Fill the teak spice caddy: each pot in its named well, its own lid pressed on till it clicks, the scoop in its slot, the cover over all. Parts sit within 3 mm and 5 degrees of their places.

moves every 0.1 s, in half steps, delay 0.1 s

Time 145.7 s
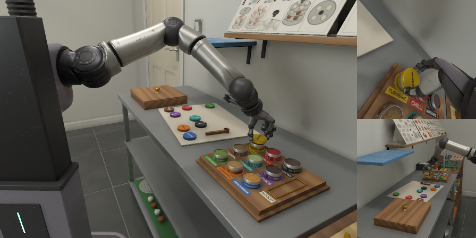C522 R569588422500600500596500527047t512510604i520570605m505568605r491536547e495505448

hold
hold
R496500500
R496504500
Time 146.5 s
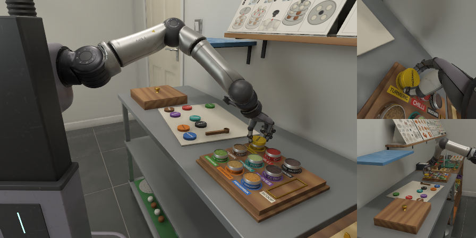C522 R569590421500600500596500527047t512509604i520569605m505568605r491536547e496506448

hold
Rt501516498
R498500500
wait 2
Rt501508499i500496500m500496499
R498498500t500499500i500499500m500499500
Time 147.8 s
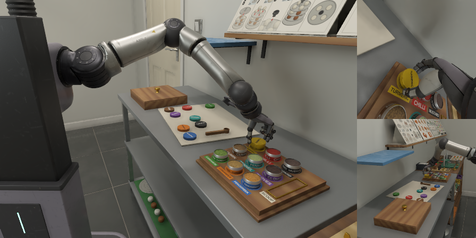C522 R569588422500600500596500527058t512504604i520575605m505574605r491536548e495504449

R455466556500496500500r500499505
R438480581500492500500r500499504
R423498600500490500500r500499504
R414508613500490500500
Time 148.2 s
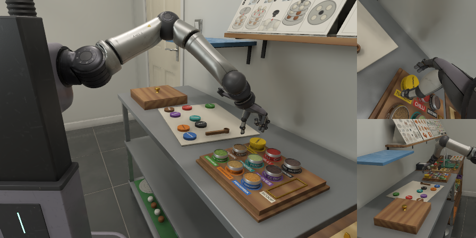C522 R562583431500600500596500529062t513502604i520577605m505577605r491534554e488498457

R410514615500490500500
R408516617500490502500
R408518617500490502500
R408518617500488502500
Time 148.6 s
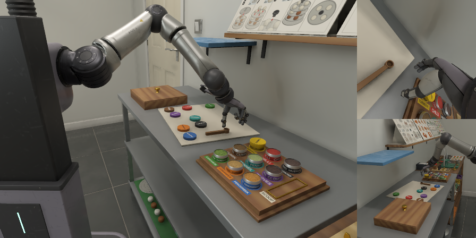C522 R548585449500600500594500534062t513502604i520577605m505577605r491534555e476493467

R410518617500488500500
R410520613500490500500
R417522604500490500500
R428526590e432516545
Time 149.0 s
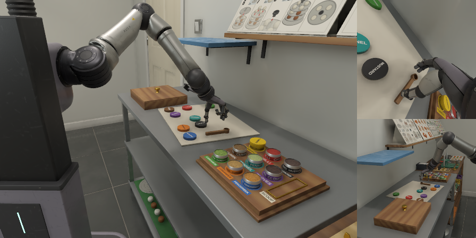C522 R534589467500600500592500540062t513502604i520577605m505577605r491534555e464493476

R447534565500494500500e454528538
R466538542e474534531
R481530521e489528521
Re499516510
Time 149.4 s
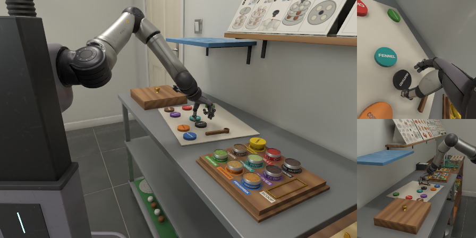C522 R526594478500600500591500542062t513502604i520577605m505577605r491534555e457497481

hold
hold
hold
hold
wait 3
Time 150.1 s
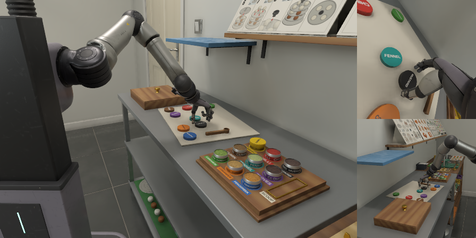C522 R526595478500600500591500542062t513502604i520577605m505577605r491534555e457498482

R500498498
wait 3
R498506498
R498512498
R498518498
R500516500
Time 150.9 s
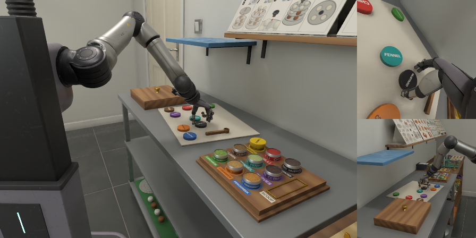C522 R526597478500600500591500542062t513502604i520577605m505577605r491534555e458499482

R498512500
hold
hold
hold
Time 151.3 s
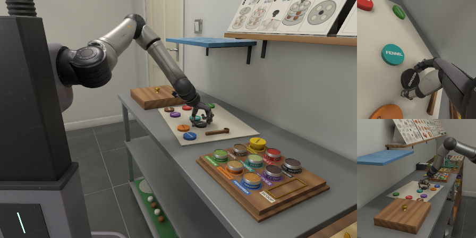C522 R526599478500600500591500542062t513502604i520577605m505577605r491534555e458501483

hold
Rt500505500i500494500m500495500
hold
Rt500505500i500494500m500495500
Rt500505500i500495500m500495500
Rt500501500i500499500m500499500
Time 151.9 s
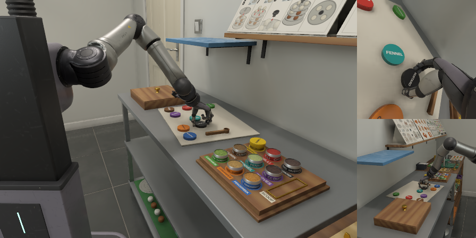C522 R526599478500600500591500542052t513507604i520571605m505572605r491534555e458501483

Rt500507500i500496500m500497500
Rt500515499i499493500m500494499r500500498
Rt501523497i499489499m500490498
R500488498i499489499r500500497
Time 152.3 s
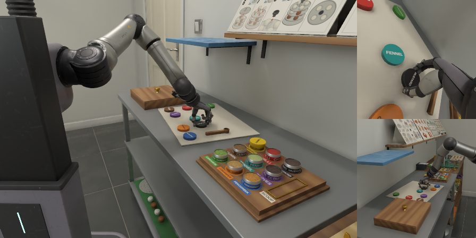C522 R526599478500600500591500542048t513509605i520569605m505570605r491534554e458501483

R504472494t502522496i499487498m500488497
R513456477500504500500r500500498e507464478
R528446455500508500500t502521497m500489498r500500498e520458467
R546448426500512500500t502520497i499489499r500500498e540460458
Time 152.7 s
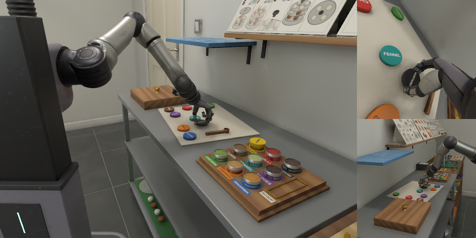C522 R527595477500600500591500542046t513510605i520568605m505569605r491534552e459496480

R561454403500516500500t501518497i499490499m500491499r500500498e559468449
R572464384500520500500t501516498i499492500m500493499r500501498e571480442
R578470376500522500500t501514498m500494499r500501498e575488440
R582474372500522500500t501513498i499493499r500501498e577498438
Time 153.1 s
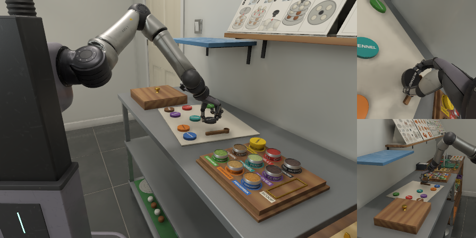C522 R537588462500600500594500534047t513510605i520568605m505569605r491534549e469492472

R582474372500522500500i499493499r500501498
R582476372498522500500
R582478372498522500500t501514499r500501499
R582482372498522500500
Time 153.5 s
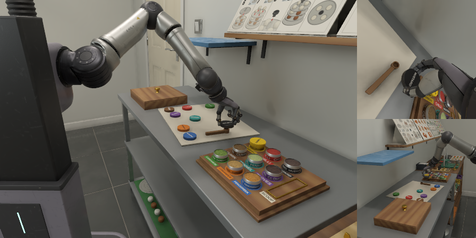C522 R550584442500600500598500522047t513509604i520568605m505569605r491536547e481493461

R581488370500522500500
R581494370500522498500
R581496370500522498500
R582498372498522498500t501516498i499492499m500493499
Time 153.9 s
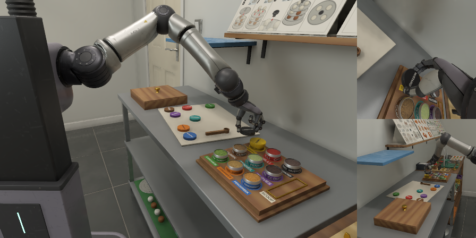C522 R564582421499600500599501510047t513509605i520568605m505569605r491536547e492499451

R582500372498522498500
R578504376498522500500
R572510384500520500500
R559518405500516498500
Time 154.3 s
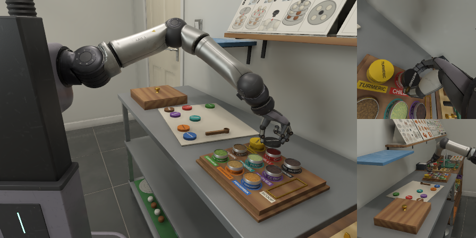C522 R577583401499600500600501498047t513509605i520568605m505569605r491536547e500510439

R541528434500512498500t501515498
R524526461
R511518481
R504508494t501514499i499493500m500494499
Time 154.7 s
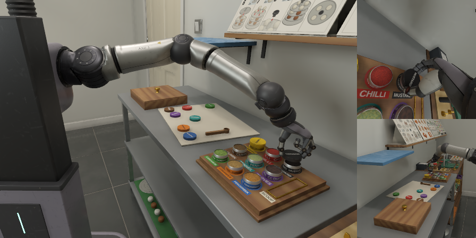C522 R584587390499600500600501492047t513509604i520568605m505569605r491536547e503518431

hold
hold
Rt502515498i499492499m500493499
Rt502516498i499491499
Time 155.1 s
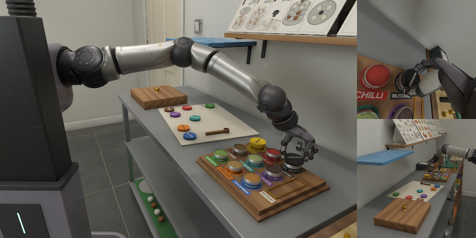C522 R584588390500600500600500492047t513509605i520568606m505569605r491536547e504519430

Rt502517498m500492499
Rt501517498
R496498504t501516498m500493499
hold
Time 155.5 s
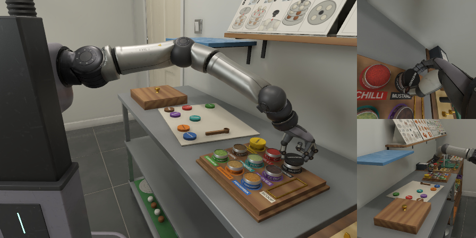C522 R584588390500600500600500492047t514509605i520568605m505569605r491536547e504519430

Rt500515498i499492499
hold
hold
R498500500t500514499m500494499
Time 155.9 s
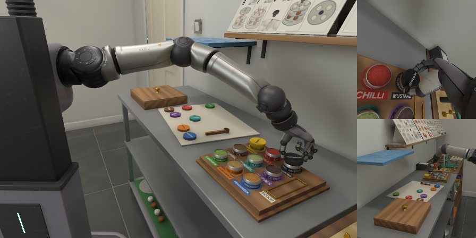C522 R584588390500600500600500492047t513509605i520568605m505569605r491536547e504519431

R498504502i499493500
R498510502
R498516502i499493499
R498516500t501516498i499492499m500493499
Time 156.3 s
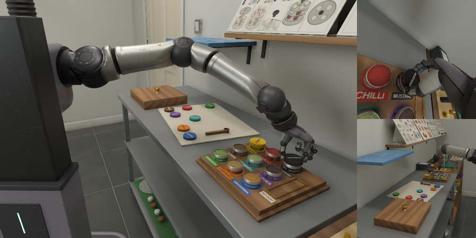C522 R584589390500600500600500492047t513509605i520568606m505569605r491536547e504519430

R498514500t501517498i499491499
hold
Ri499492499
hold
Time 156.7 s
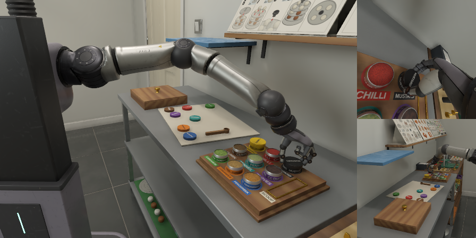C522 R584591390500600500600500492047t513509605i520568605m505569605r491536547e504520430

hold
Rt501515498
R498498502
R498486502
R498474502
R498474500i499493499
Rt501514499m500494499
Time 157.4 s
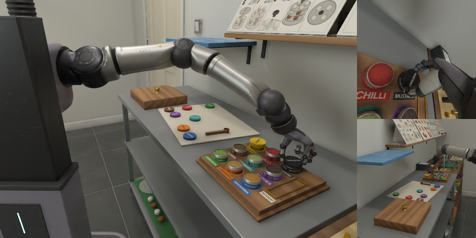C522 R584589390500600500600500492047t513509605i520568605m505569605r491536547e504519430

hold
hold
R498496502
Rt501516498
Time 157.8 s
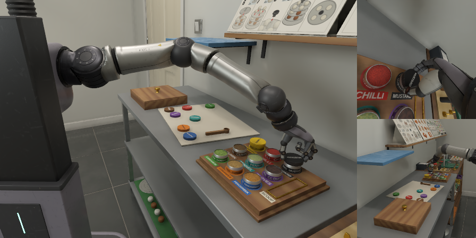C522 R584588390500600500600500492047t513509605i520568605m505569605r491536547e504519431

R496496502498500498500
R492498508489500489500m500493499
R489498513483500479500i500492499
R487498513483500481500t501515498
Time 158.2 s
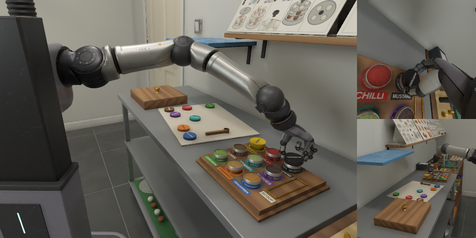C522 R584588391505600496600495492047t513509605i520568605m505569606r491536547e503517433

hold
R492498502494500494500t501514499i499493500m500494499
Rt501513499
Ri499494500
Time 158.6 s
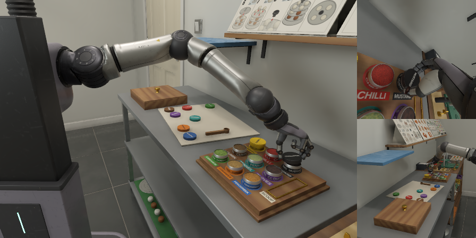C522 R583588392510599491599489492047t513509605i520568605m505569606r491536547e502514436

R498498502i499493499
Rt501515498i499492499
R498500502
R498504500
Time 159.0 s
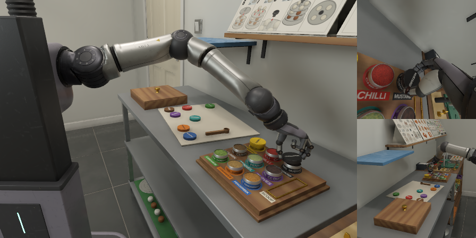C522 R583588392510599491599489493047t513509605i520568605m505569606r491536547e502514436

R496510500
R498516500
R498518500
R498516500t501513499i499493500
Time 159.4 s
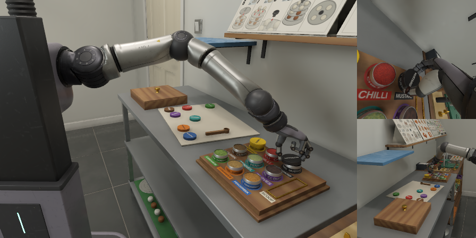C522 R583590392510599491599489493047t513509605i520568605m505569606r491536547e502515435

hold
hold
hold
R498492500t501515498i499492499m500493499e500492494
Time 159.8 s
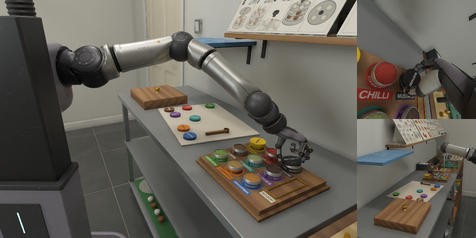C522 R583590392511599491599488493047t513509605i520568606m505569605r491536547e502515435

R498480500t501516498e498490500
R498478500e496488502
hold
hold
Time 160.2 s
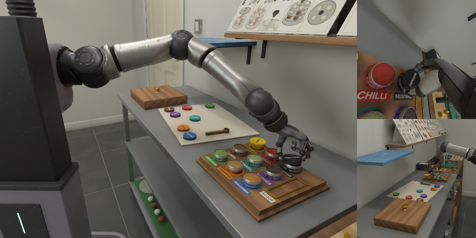C522 R583588392510599491599489493047t513509605i520568606m505569605r491536547e502514435

hold
Rt501514499
hold
R498496500502500502500
R500496498508500504500
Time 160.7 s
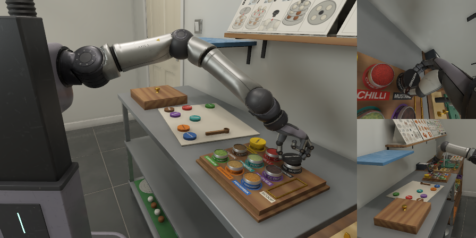C522 R583588391510599491599489493047t513509605i520568606m505569605r491536547e502513435

R502498494516500509500
R504498492523500511500t501516498
R504498492523500513500
R502498494516500509500
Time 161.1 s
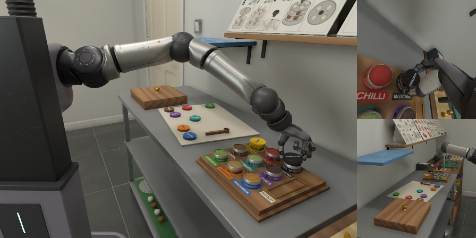C522 R584588391505600501600495492047t513509605i520568606m505569605r491536547e503516431

R498498498510500505500
R498498500
Rt501514498m500494499
hold
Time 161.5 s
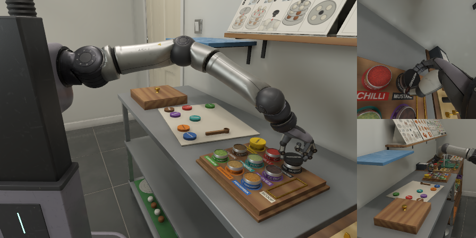C522 R584588390503600506600498492047t513509605i520568606m505569605r491536547e504518429

Ri500493499
hold
R498500500t501513499
R498502500i499494499m500495499
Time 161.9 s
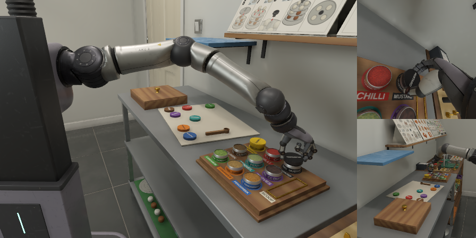C522 R584588390503600506600498492047t513509604i521568605m505569605r491536547e504518429

R498510500t501512499
R498516502
R498518502
R498514502
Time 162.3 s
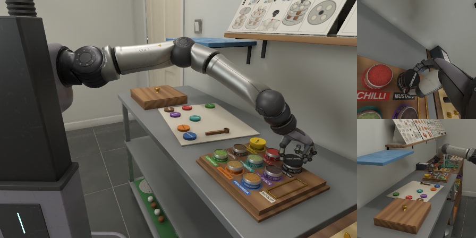C522 R584590390503600506600498492047t513509604i520568605m505569605r491536547e504519429

R498508500
hold
hold
Rt501513499m500494499
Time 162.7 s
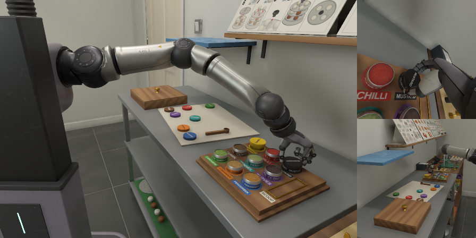C522 R584591390503600506600498492047t513509604i520568605m505569605r491536547e504520428

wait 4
R498500500
hold
hold
Rt500507500i500497500m500497500
R498498502t499500500i500499500m500500501
Rt500499500i500502500m500502500
R498496502t500497500i500503500m500503500
R496482502t500496500i500504500m500504499
R494464506t500494500i500507500m500506500r500499502
R485452519498494500500r500499504
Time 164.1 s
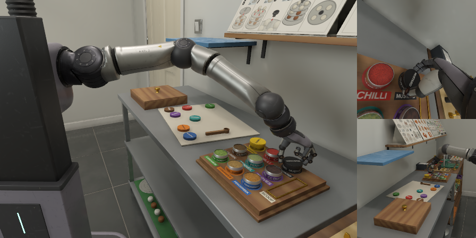C522 R584590390503600506600498492057t513504605i520573605m505574605r491536547e504519429

R474452535496488502500t500498500r500499504
R455464564494480502500r500499505
R436478589492472502500r500499504e469430566
R421488608492464502500r500499504e461424568
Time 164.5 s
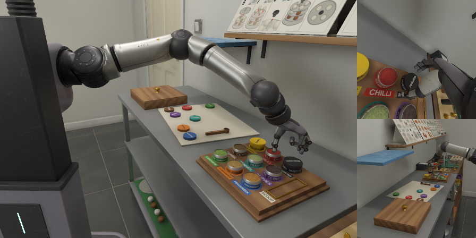C522 R578584398501600503600498500062t513502605i520577605m505576606r491534553e501511437

R412494619492460502500e453424568
R408498623494458502500
R408498625498458502500
R408500627500456502500
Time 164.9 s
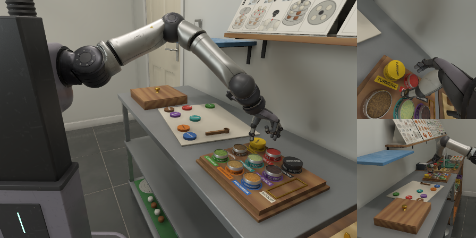C522 R565583417501600500598499522062t513502605i520577605m505576606r491534555e493499448

R408502625500456502500
R408504625500458500500
R406506623500458500500
R406508623500458500500
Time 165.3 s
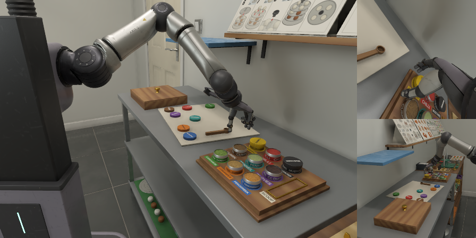C522 R551584436501600500590500544062t513502605i520577605m505576606r491534555e484492456

R408510623500458502500
R408510623500458502500
R410510623500458502500
R408510623500458500500
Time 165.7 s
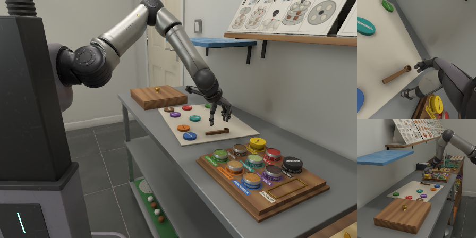C522 R536585456500600500578500563062t513502605i520577605m505576606r491534555e475488464

R408510623500458500500
R408510623500458500500
R408510623502458502500
R408512621502458502500
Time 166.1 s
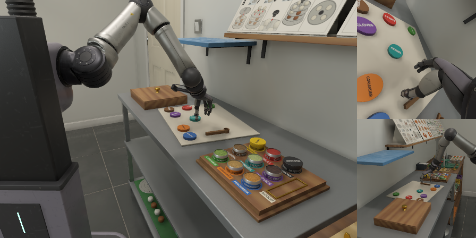C522 R522587475500600499561500579062t513502605i520577605m505576606r491534555e465486470

R408512621502458502500
R408510621500458500500
R410510621500458500500
R415514610500462500500
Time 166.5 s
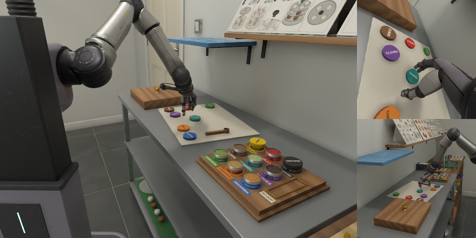C522 R508589494500600500542500591062t513502605i520577605m505576606r491534555e456486474

R427520596500466500500
R448528571500476500500
R464534546502484500500
R481528523
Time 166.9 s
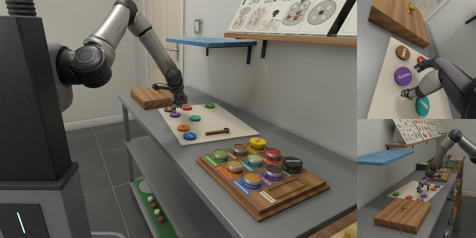C522 R499593507500600499527501596062t513502605i520577605m505576606r491534555e452489478

hold
hold
hold
hold
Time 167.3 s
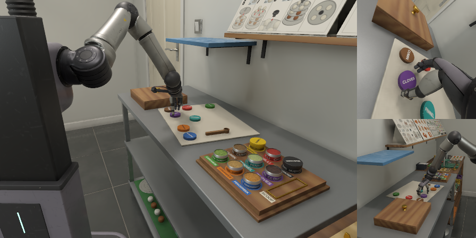C522 R498595509500600500526500597062t513502605i520577605m505576606r491534555e452491480

hold
hold
R500498496
hold
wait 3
